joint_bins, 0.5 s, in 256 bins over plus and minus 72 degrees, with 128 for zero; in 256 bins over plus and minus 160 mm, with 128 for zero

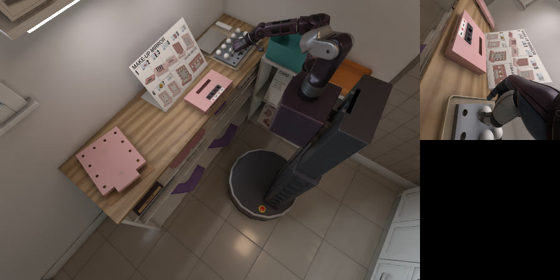R joints 82 78 -101 96 101 -28 -49, 508 -356 896, 30 -16 -94, 63 77 7, 16, tips 13 19 105, 13 59 106, 5 36 62, -8 34 55, -18 33 50. Torso joints 653. Base. Camera 59 532 1817, 27 -34 -90, -83 -55 -4

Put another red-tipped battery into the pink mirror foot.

123 114 138 69 171 87 101 51 128 128 128 128 128 128 128 128 128 128 128 128 128 128 128 128 128 128 128
